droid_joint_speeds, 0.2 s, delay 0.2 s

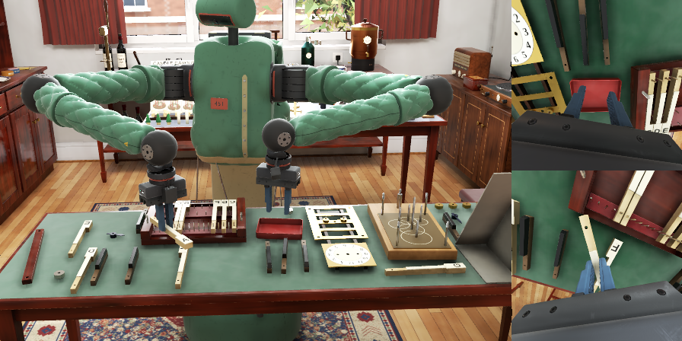R joints 98 32 -102 96 95 -81 19, 818 -78 895, 0 0 -100, -68 73 0, 11. L joints 97 51 -101 116 -89 83 51, 695 205 896, 0 -1 -100, -24 -97 0, 40. Torso joints 572. Base. Camera 2026 288 1490, -93 -10 -34, -10 99 -1

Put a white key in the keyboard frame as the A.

[-0.02, 0.08, 0.07, 0.31, -0.07, -0.03, -1.69, 1.00, 0.00, 0.25, -0.01, -0.34, 0.01, 0.02, -1.42, 0.64, -0.002, 0.000, 0.000, 0.00]
